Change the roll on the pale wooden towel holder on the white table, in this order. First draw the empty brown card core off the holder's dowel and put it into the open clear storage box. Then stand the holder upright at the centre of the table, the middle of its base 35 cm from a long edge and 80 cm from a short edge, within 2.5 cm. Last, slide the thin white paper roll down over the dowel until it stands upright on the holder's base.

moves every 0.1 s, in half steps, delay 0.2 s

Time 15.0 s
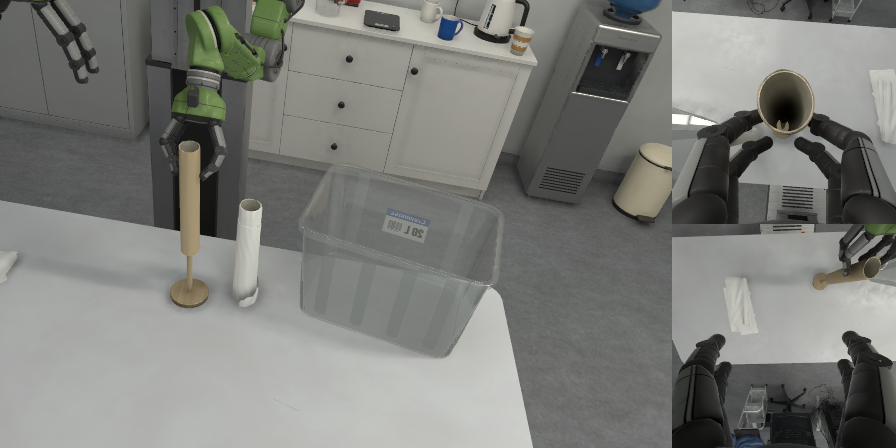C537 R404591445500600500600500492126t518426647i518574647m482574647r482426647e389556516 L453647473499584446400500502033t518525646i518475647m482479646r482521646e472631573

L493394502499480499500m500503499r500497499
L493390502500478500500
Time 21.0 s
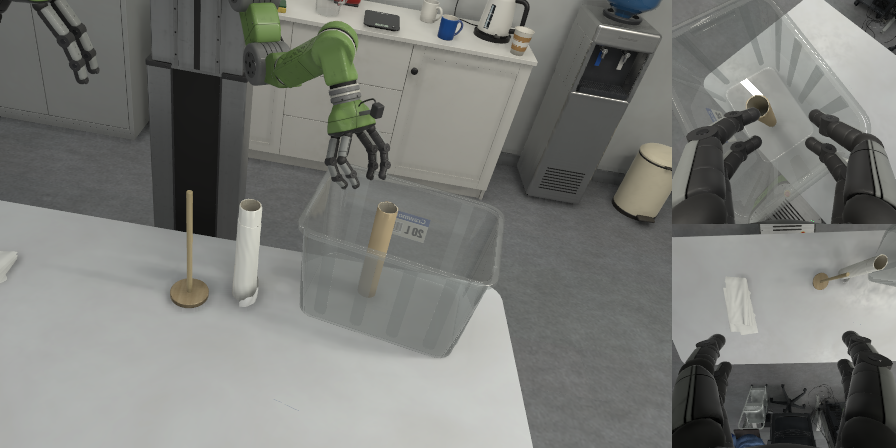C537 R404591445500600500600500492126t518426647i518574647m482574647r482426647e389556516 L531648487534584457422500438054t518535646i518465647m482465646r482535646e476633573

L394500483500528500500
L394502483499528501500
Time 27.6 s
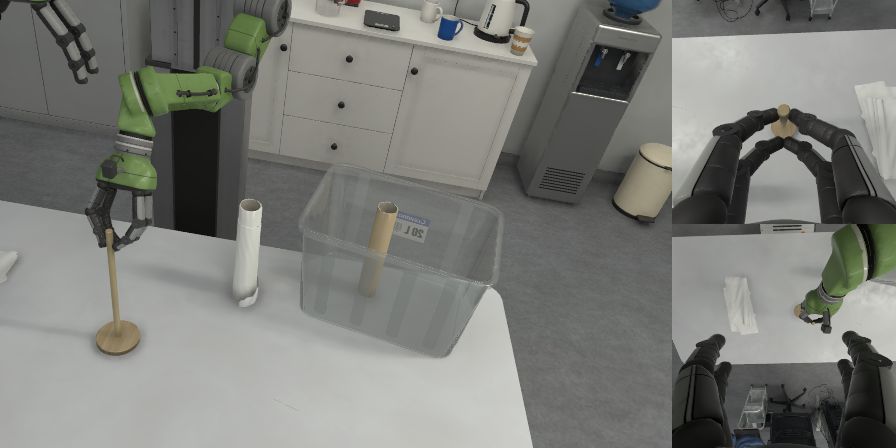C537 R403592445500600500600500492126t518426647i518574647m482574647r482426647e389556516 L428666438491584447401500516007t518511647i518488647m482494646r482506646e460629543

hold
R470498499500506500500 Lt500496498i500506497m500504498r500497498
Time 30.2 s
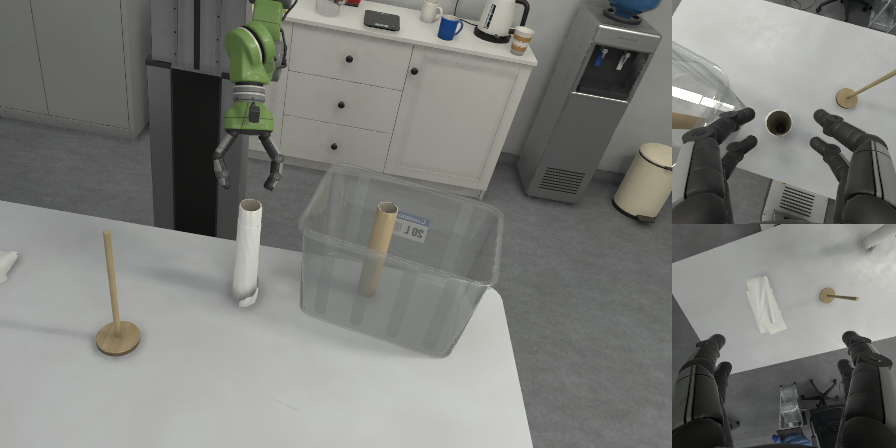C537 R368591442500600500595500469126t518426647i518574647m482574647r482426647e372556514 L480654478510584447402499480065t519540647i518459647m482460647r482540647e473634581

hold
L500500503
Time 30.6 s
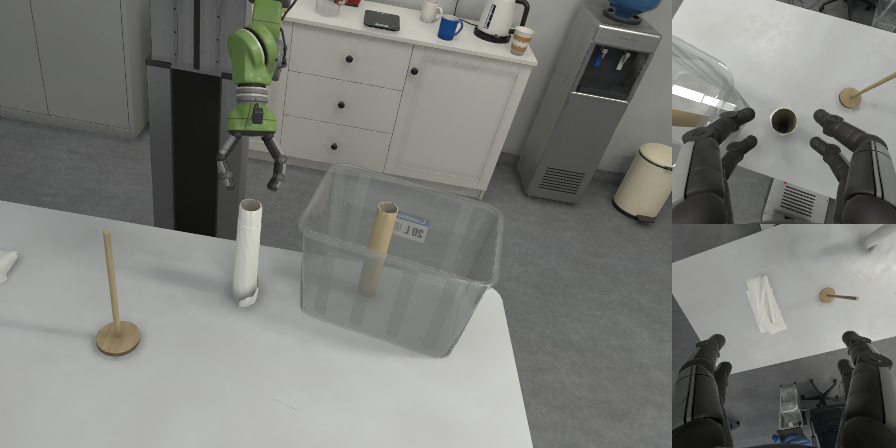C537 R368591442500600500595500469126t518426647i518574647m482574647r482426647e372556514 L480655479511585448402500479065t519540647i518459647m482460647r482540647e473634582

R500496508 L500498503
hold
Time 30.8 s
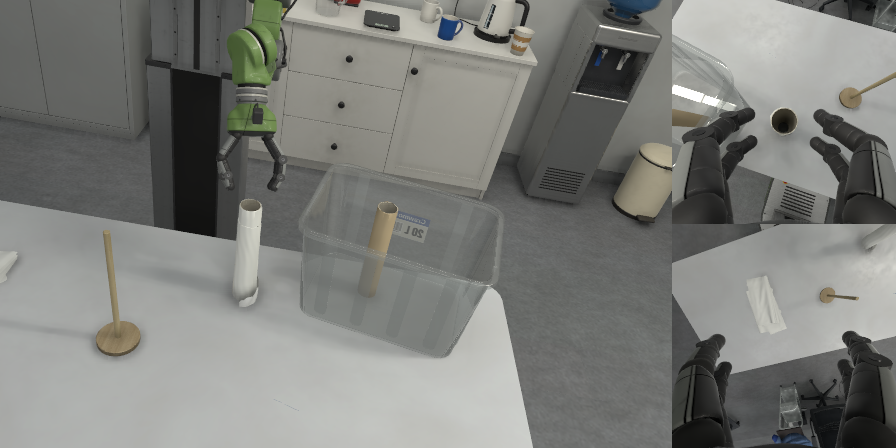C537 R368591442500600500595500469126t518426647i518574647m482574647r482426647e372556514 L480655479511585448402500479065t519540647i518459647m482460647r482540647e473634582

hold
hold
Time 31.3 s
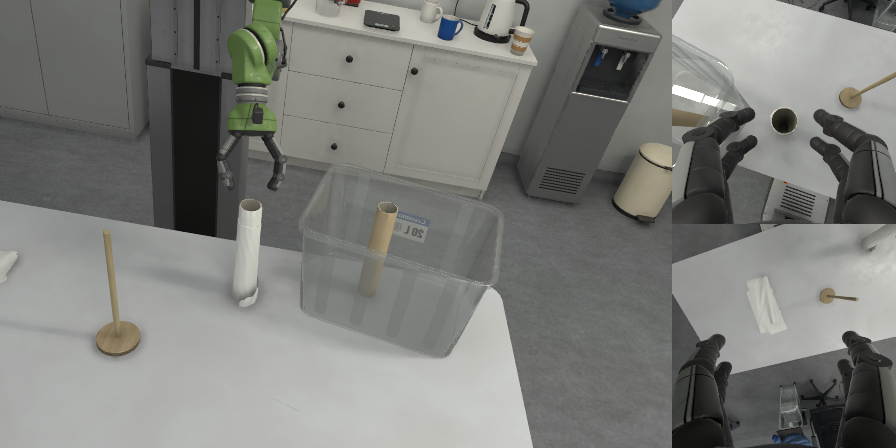C537 R368591443500600500595500469126t518426647i518574647m482574647r482426647e372556515 L480655479511585448402500479065t519540647i518459647m482460647r482540647e473634582

L500572503t500501500i500499500m500499500r500501500
L500572503500500500500
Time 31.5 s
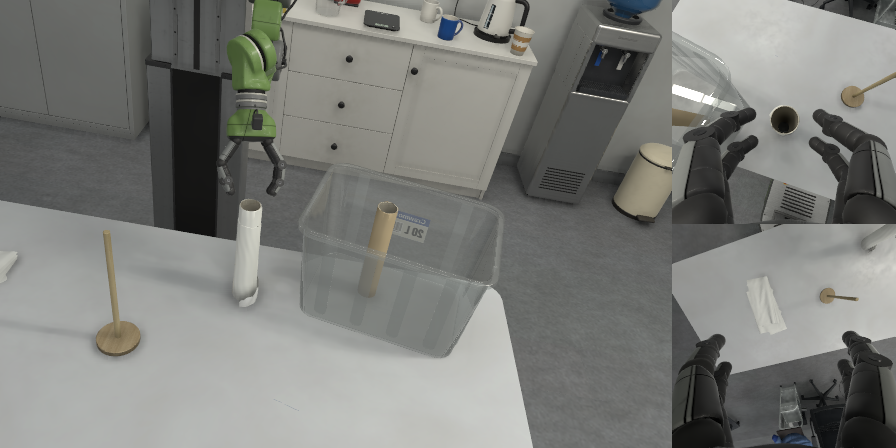C537 R368591442500600500595500469126t518426647i518574647m482574647r482426647e372556515 L480659479512584448402500479061t519539647i518462647m482462647r482538647e473635584

L500566503
L500554503
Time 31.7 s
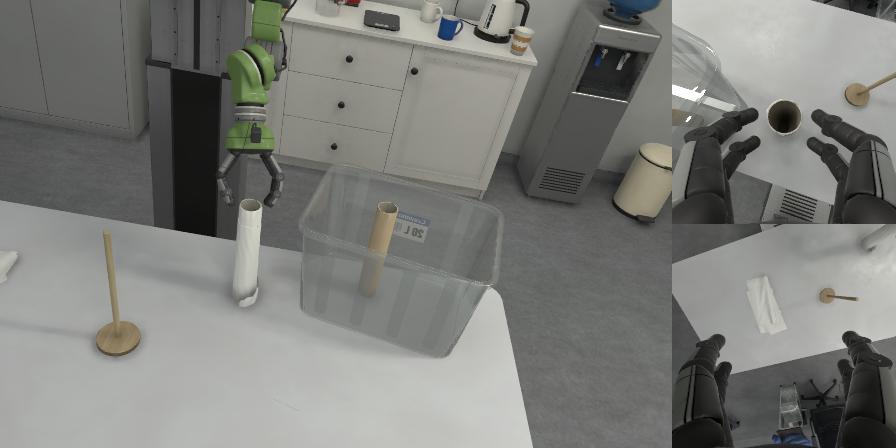C537 R368591443500600500595500469126t518426647i518574647m482574647r482426647e372556515 L480667479512584447402500479059t519538646i518463646m482463646r482537646e473636586

L500540503
L500520503t500499500
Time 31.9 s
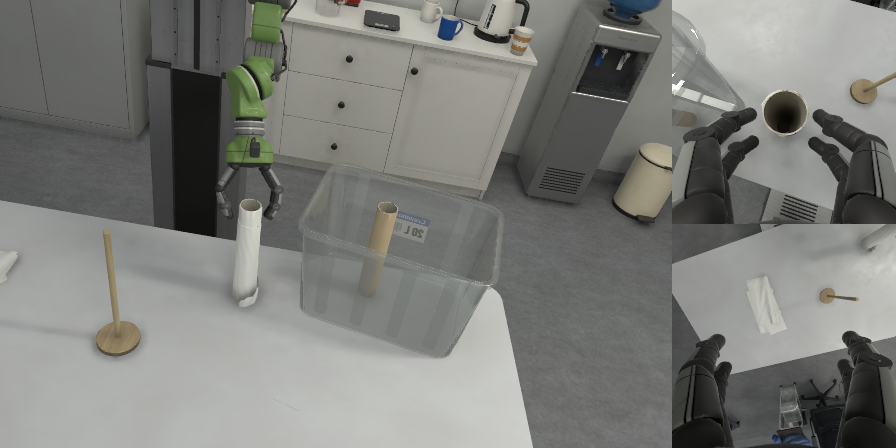C537 R368591443500600500595500469126t518426647i518574647m482574647r482426647e372556515 L480674479512584448402500479062t519539647i518461647m482462647r482539647e473637587

hold
hold
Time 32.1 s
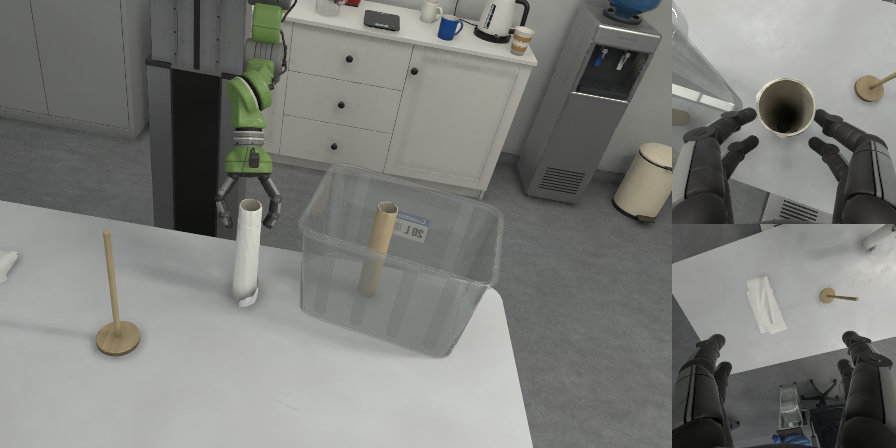C537 R368591442500600500595500469126t518426647i518574647m482574647r482426647e372556515 L480679479512584448402500479062t519540647i518461647m482462647r482539647e473638588

hold
hold
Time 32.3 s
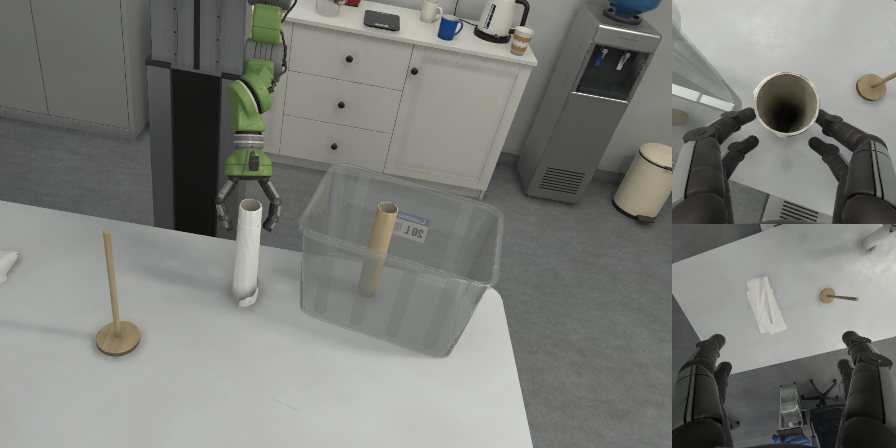C537 R368591442500600500595500469126t518426647i518574647m482574647r482426647e372556515 L480680479512584448402500479062t519539647i518461647m482462647r482539647e473638589

hold
hold
hold
L501498501
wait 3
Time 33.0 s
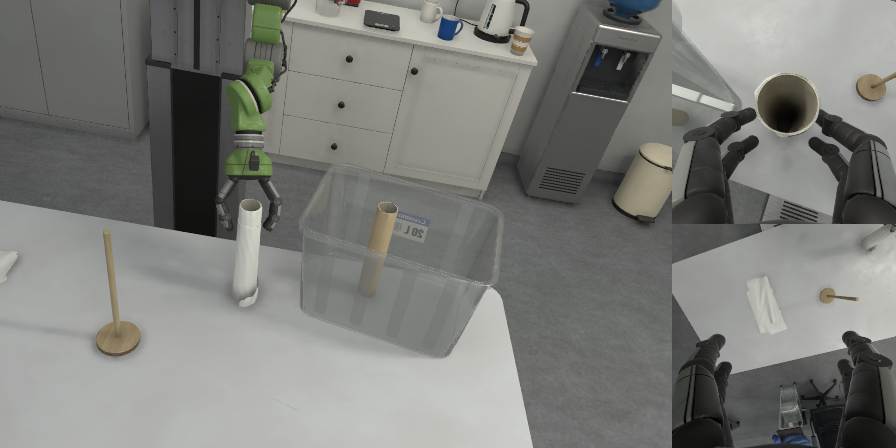C537 R368591442500600500595500469126t518426647i518574647m482574647r482426647e372556515 L480680479512584447402500479061t519539647i518461647m482462647r482539647e473638589

L499500501t500494500i500506500m500506500r500494500
L497502503t500489500i500511500m500511500r500489500
Lt500488500i500512500m500512500r500488500
Lt500497499i500504499m500504499r500496499
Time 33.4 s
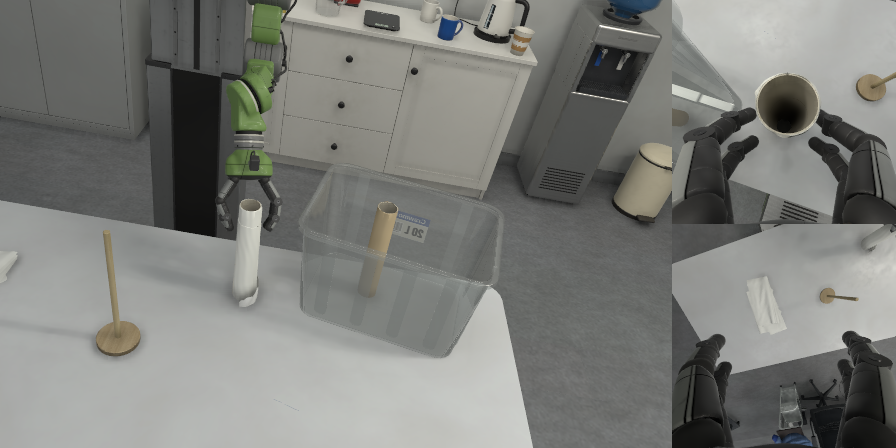C537 R368591442500600500595500469126t518426647i518574647m482574647r482426647e372556515 L480680479512584447402500479059t519537647i518462647m482462647r482538647e473638589

Lt500496499i500506499m500506499r500494499
Lt500495499i500507499m500505499r500495499
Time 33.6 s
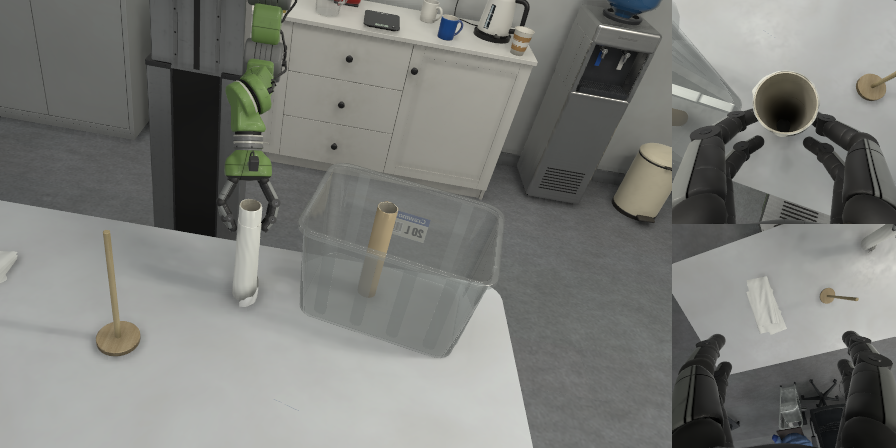C537 R368591442500600500595500469126t518426647i518574647m482574647r482426647e372556515 L480680479512584447402500479043t519529647i518470647m482470647r482530647e473638589

hold
hold
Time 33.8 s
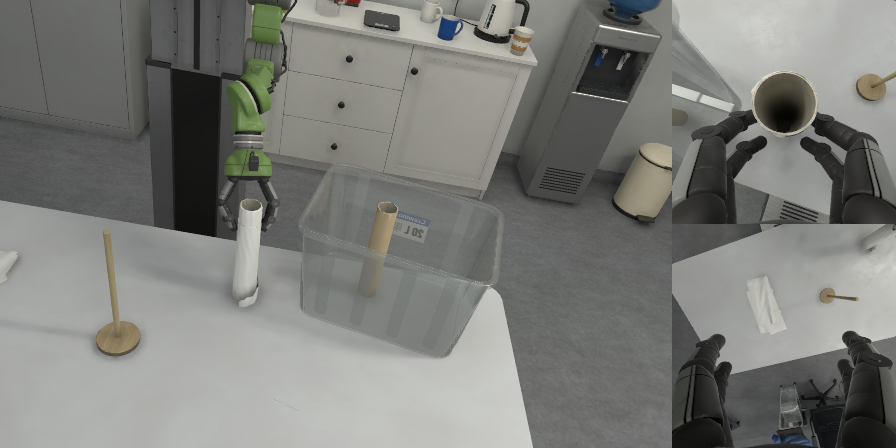C537 R368591442500600500595500469126t518426647i518574647m482574647r482426647e372556515 L480680479512584447402500479043t519529646i518470646m482472646r482528646e473638589

hold
hold
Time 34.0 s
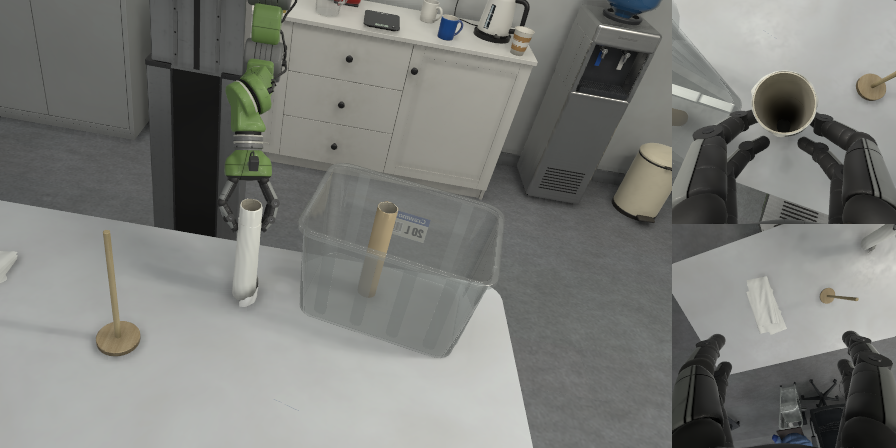C537 R368591442500600500595500469126t518426647i518574647m482574647r482426647e372556515 L480680479512584447402500479040t519528646i518471647m482476646r482524646e473638589

L499474501
L499444501
L499416501
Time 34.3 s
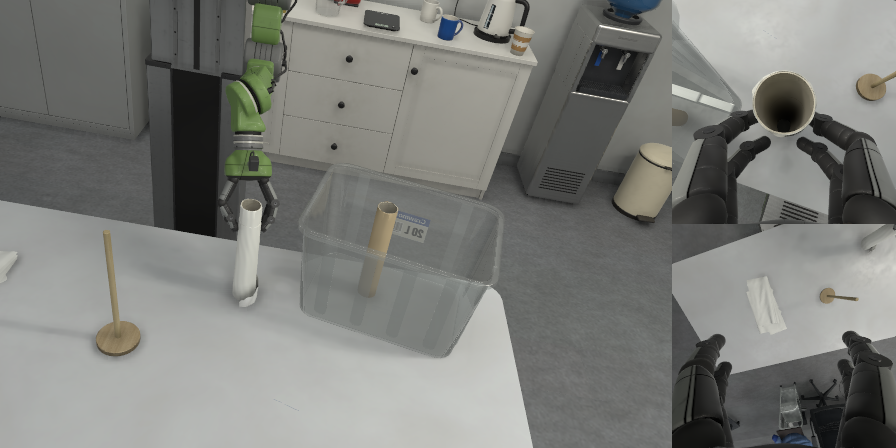C537 R368591442500600500595500469126t518426647i518574647m482574647r482426647e372556515 L480680479512584447402500479040t519528646i518472647m482477646r482524646e473638589

L499398501500498500500
L493388499
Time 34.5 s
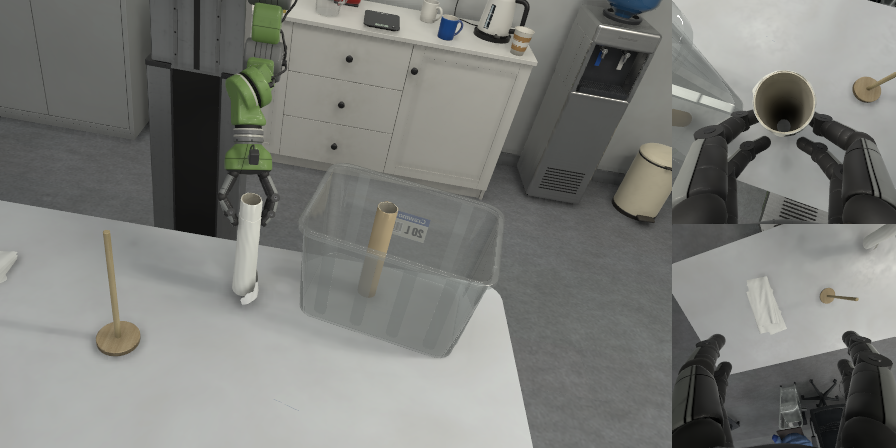C537 R368591442500600500595500469126t518426647i518574647m482574647r482426647e372556515 L480675479512584447402500479039t519527646i518472647m482477646r482524646e473638588

L489386495
L483386489501498499500
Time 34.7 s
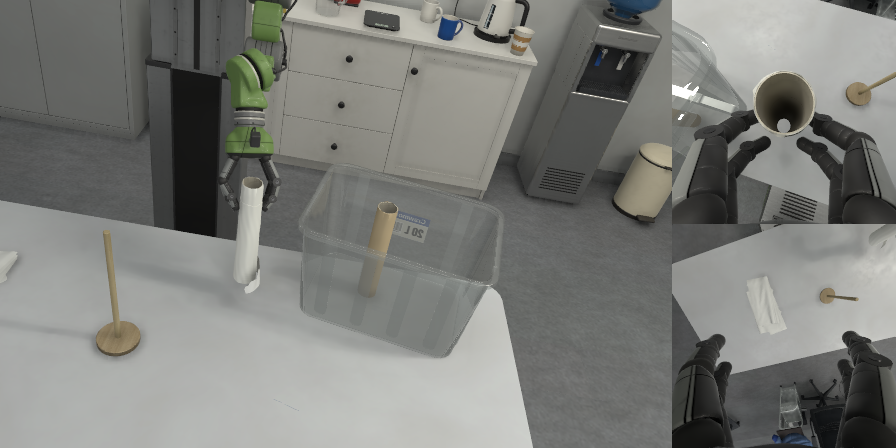C537 R368591442500600500595500469126t518426647i518574647m482574647r482426647e372556515 L480664479512584447402500478039t519527646i518472647m482477646r482523646e473636586

L479388485
L469392478500498500500
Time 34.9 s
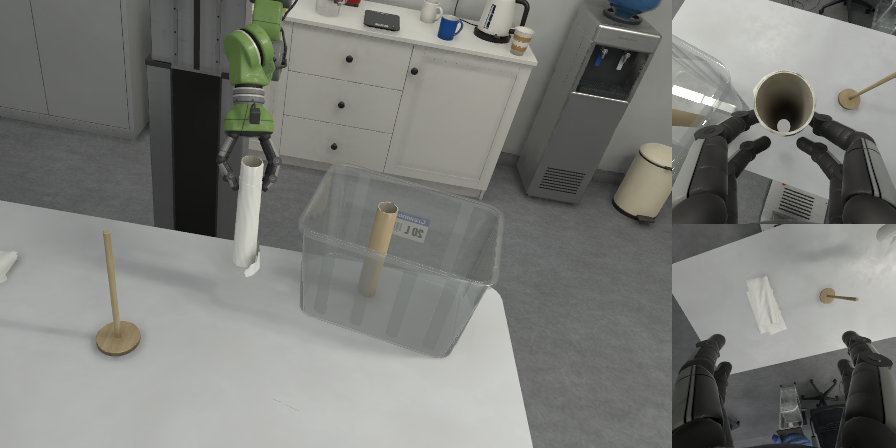C537 R368591443500600500595500469126t518426647i518574647m482574647r482426647e372556515 L479652478512584447402500478039t519527646i518472647m482477646r482523646e473634581

L460396472t500496500i500506499m500502500r500498500
L450404465500498500500
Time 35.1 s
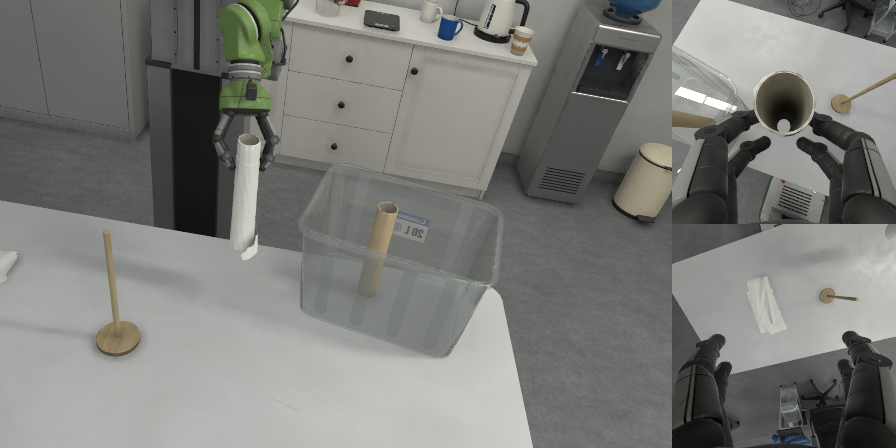C537 R368591442500600500595500469126t518426647i518574647m482574647r482426647e372556515 L477641477513584447403501477038t519527646i518472647m482477646r482523646e473630574

L441414460
L430426451500498500500
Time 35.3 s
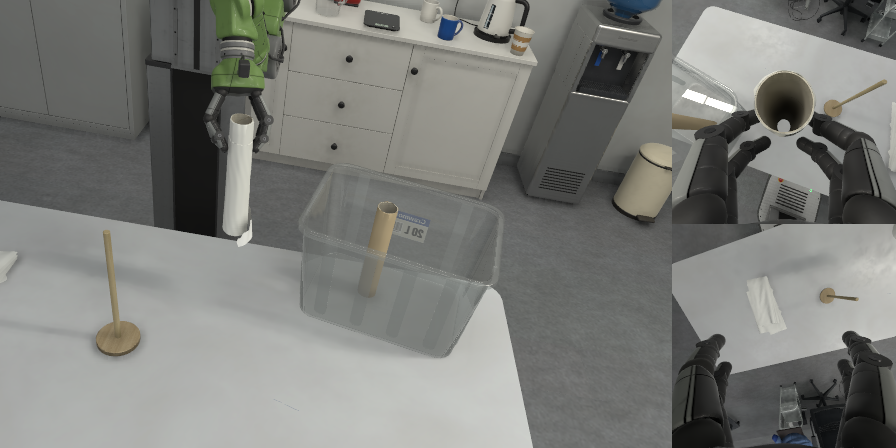C537 R368591442500600500595500469126t518426647i518574647m482574647r482426647e372556515 L472630474513584447403500477038t519527647i518473647m482477646r482523646e472625566

L423438444i500505499
L417452442t500497499i500504499m500499500r500502500
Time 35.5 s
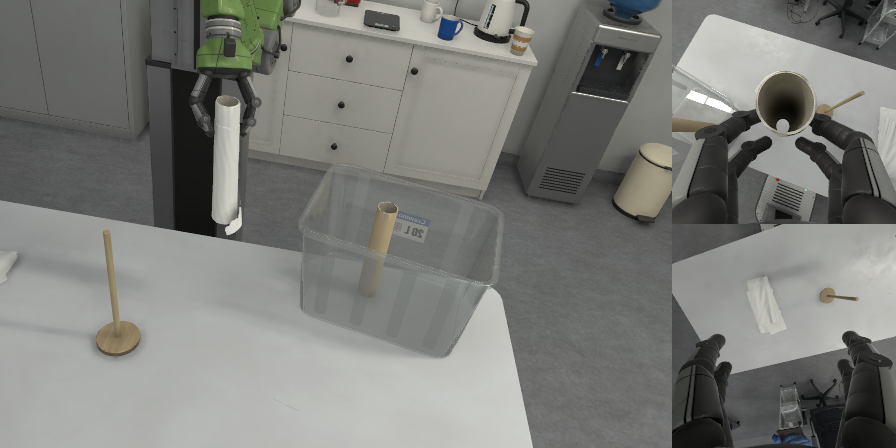C537 R368591442500600500595500469126t518426647i518574647m482574647r482426647e372556515 L466621469514584448403501476038t519527647i518473647m482478646r482522646e469619558

L414466439499498501500t500498499i500503499m500498500
L411478436m500497500r500503500
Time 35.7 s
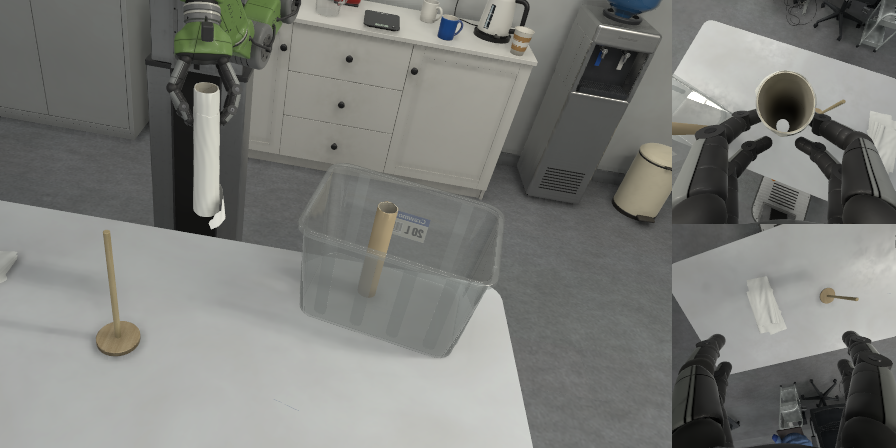C537 R368591442500600500595500469126t518426647i518574647m482574647r482426647e372556515 L458614463514584448403501475037t519527647i518473647m482479646r482522646e465613550

L411488436m500499500r500501500
L416496440t500496499i500505499m500501500r500498500
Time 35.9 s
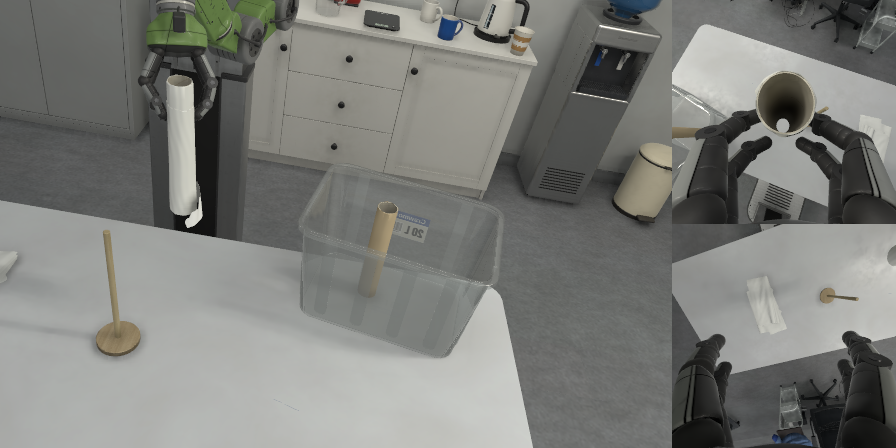C537 R368591442500600500595500469126t518426647i518574647m482574647r482426647e372556515 L451611458514584448403501475038t519527647i518473647m482478646r482522646e460608543

L424498446m500502500
L441500457i500506499m500502500
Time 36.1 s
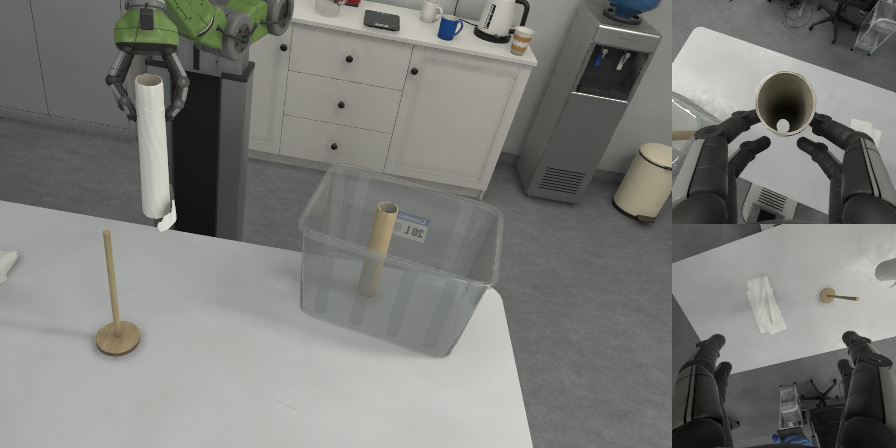C537 R368591442500600500595500469126t518426647i518574647m482574647r482426647e372556515 L440609449515585449404501474038t519527647i518473647m482476646r482524646e454605536

L460500469t500496499m500502500
L480500486r500499500
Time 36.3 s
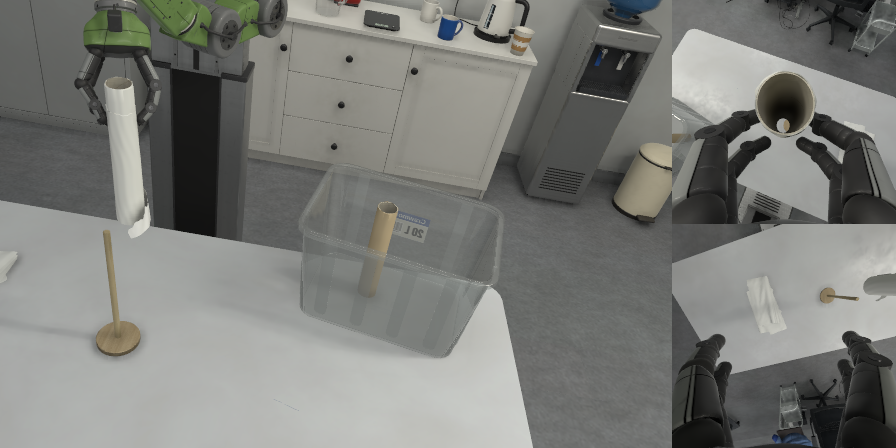C537 R368591442500600500595500469126t518426647i518574647m482574647r482426647e372556515 L431609443515585449404501474037t519526647i518473647m482477646r482522646e449602531

L496500499499500501500
L503500503
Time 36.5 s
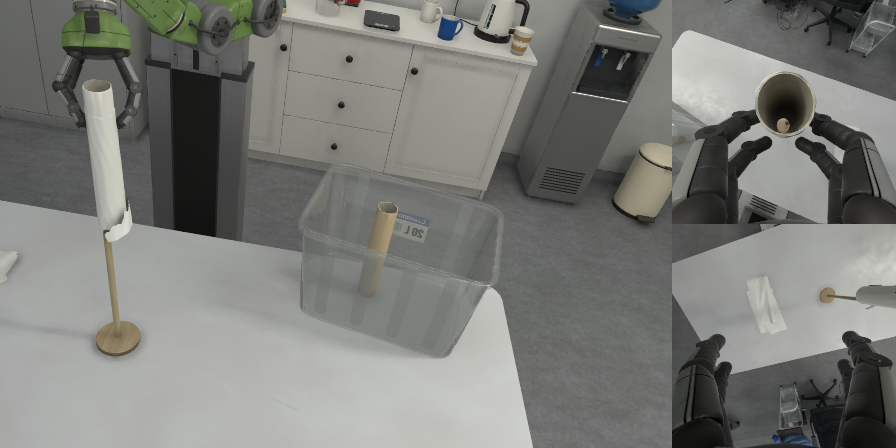C537 R368591442500600500595500469126t518426647i518574647m482574647r482426647e372556515 L426609439515584449404501474037t519526647i518473647m482479646r482522646e446600528

hold
hold
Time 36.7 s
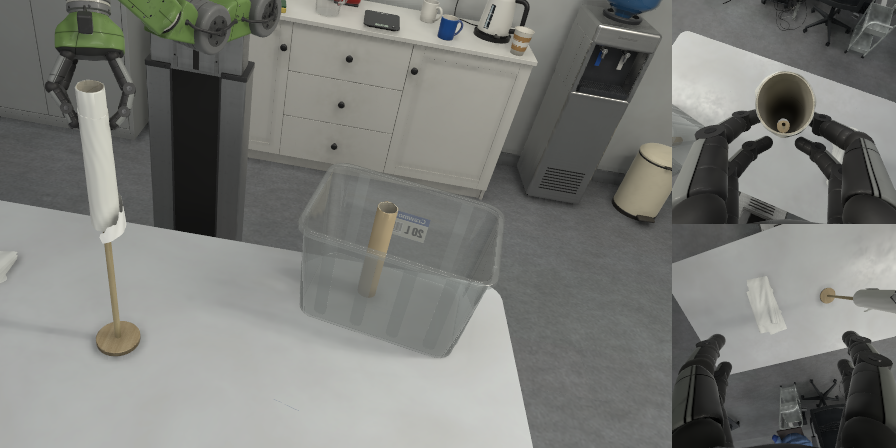C537 R368591442500600500595500469126t518426647i518574647m482574647r482426647e372556515 L425609439515584448403501474037t519526647i518473647m482479646r482521646e446599528

Li500505499m500499500r500501500
hold
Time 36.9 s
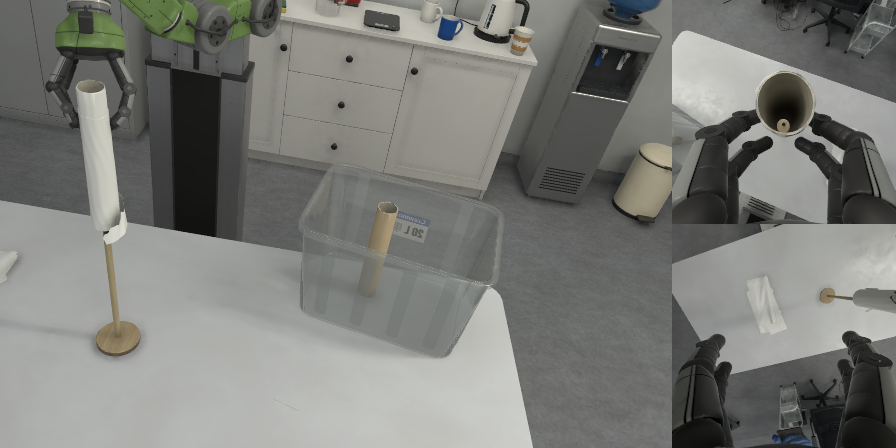C537 R368591443500600500595500469126t518426647i518574647m482574647r482426647e372556515 L425609439515584448404501474037t519526647i518473647m482479646r482521646e446599528

Li500504499
L503506503i500505499
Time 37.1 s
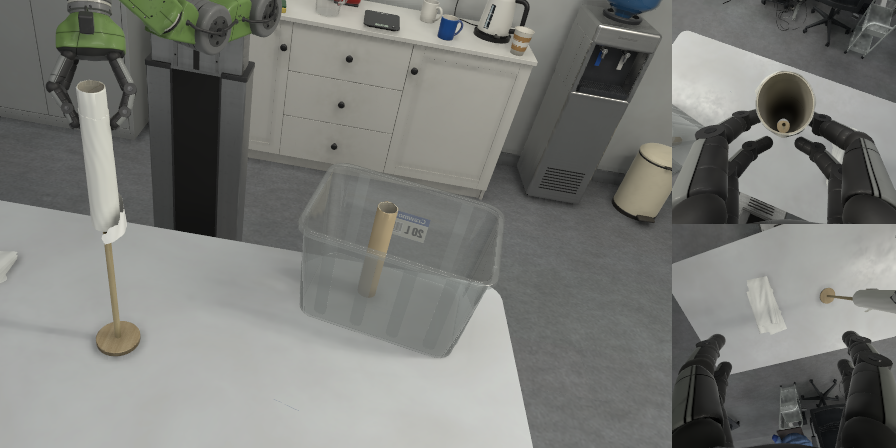C537 R368591442500600500595500469126t518426647i518574647m482574647r482426647e372556515 L425609439515584448404500474037t519526646i518473647m482479646r482521646e446600528

L503524500m500501500r500499500
L503546497
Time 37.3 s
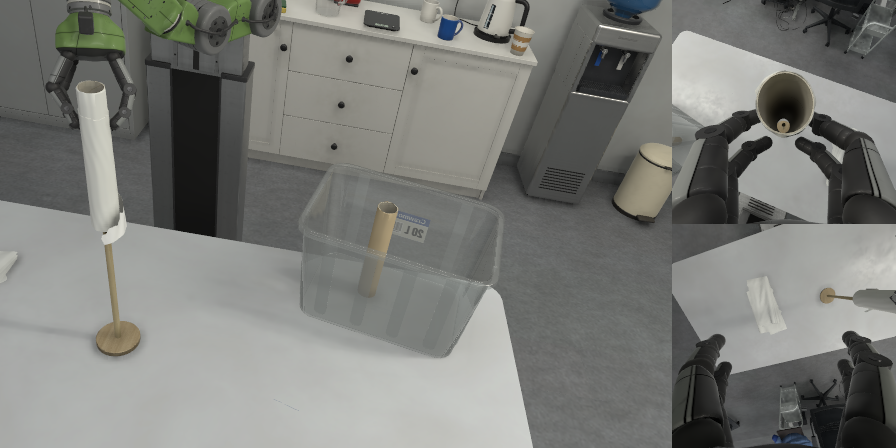C537 R368591442500600500595500469126t518426647i518574647m482574647r482426647e372556515 L425609439515584448404500474037t519526646i518473647m482479646r482522646e446600528

L501572499499500501500
L501588501
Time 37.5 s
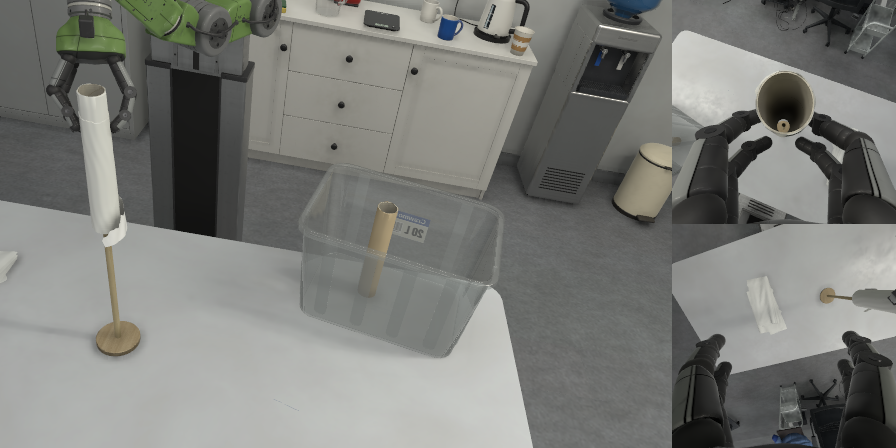C537 R368591442500600500595500469126t518426647i518574647m482574647r482426647e372556515 L425611438515584448404501474037t519526646i518473647m482479646r482522646e446601528

L503596503
L503596503m500499500r500501500
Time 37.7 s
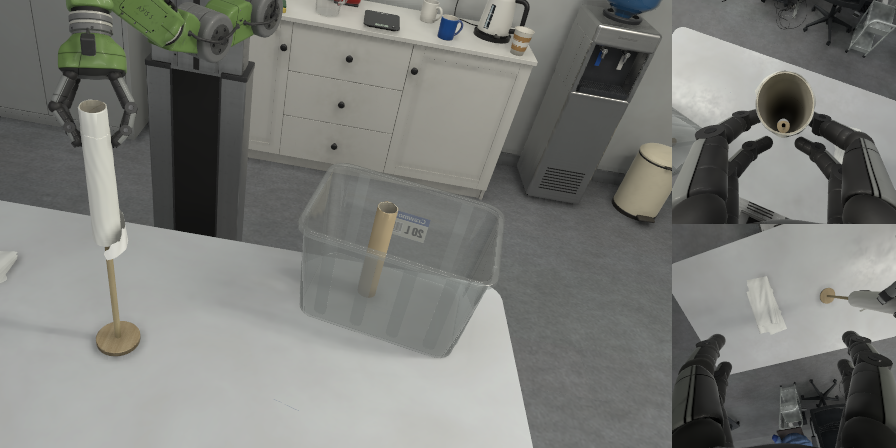C537 R368591442500600500595500469126t518426647i518574647m482574647r482426647e372556515 L425618438514584448404500474037t519526646i518473647m482479646r482521646e447605529

L501596504i500504499
L500596503t500497499m500498500
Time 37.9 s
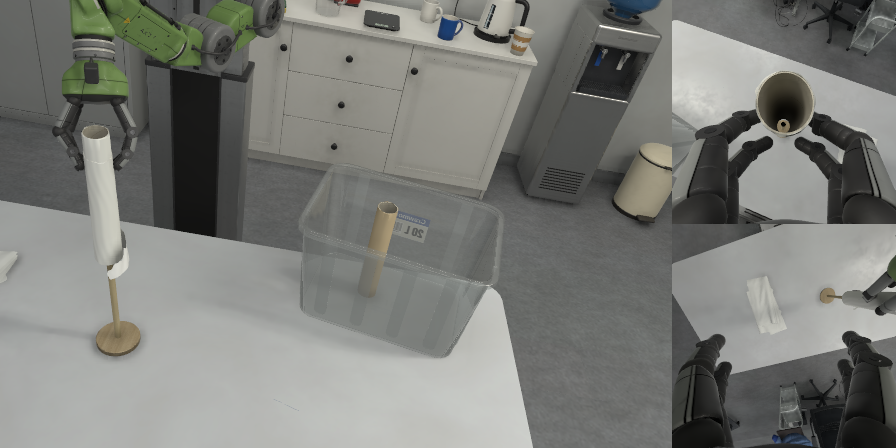C537 R368591442500600500595500469126t518426647i518574647m482574647r482426647e372556515 L425629438514584448404500474037t519526646i518473647m482479646r482521646e448611532

L500596503m500499500
L501598501t500496499i500505499m500501500r500499500
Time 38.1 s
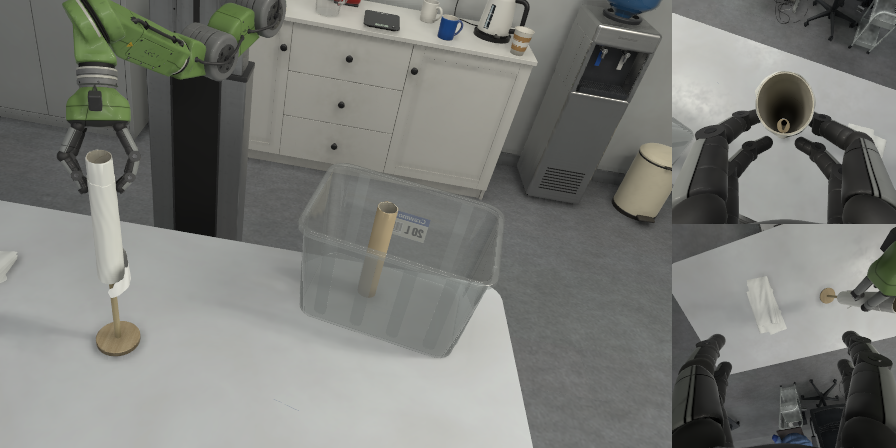C537 R368591442500600500595500469126t518426647i518574647m482574647r482426647e372556515 L426639438514584448404500473037t519526646i518473647m482479646r482522646e450616534

L503598503i500506499
L503592503
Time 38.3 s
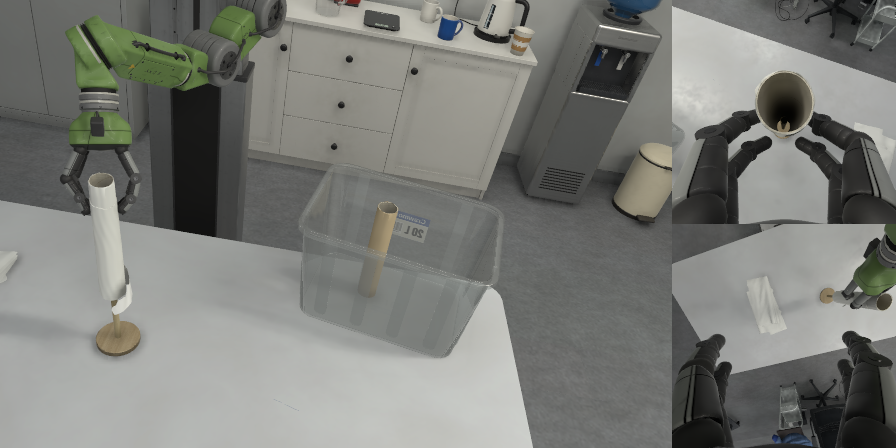C537 R368591442500600500595500469126t518426647i518574647m482574647r482426647e372556515 L425650438514584448404500473037t519526646i518473647m482478646r482522646e451620536

L500584503
L500572503
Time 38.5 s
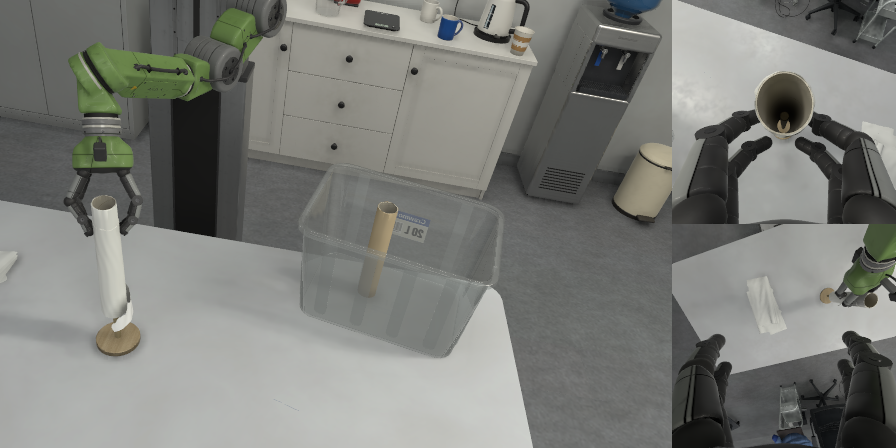C537 R368591442500600500595500469126t518426647i518574647m482574647r482426647e372556515 L426660438514584448404500473037t519526646i518473647m482479646r482521646e452623538

L500552503i500505499m500499500r500501500
L500530503t500497500
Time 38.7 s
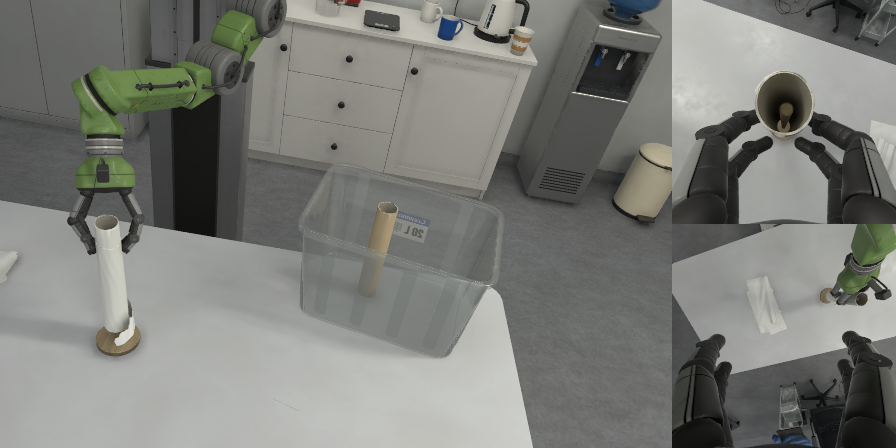C537 R368591442500600500595500469126t518426647i518574647m482574647r482426647e372556515 L426670438514584448404500473036t519526646i518473647m482479646r482521646e452626539

L501512501
hold
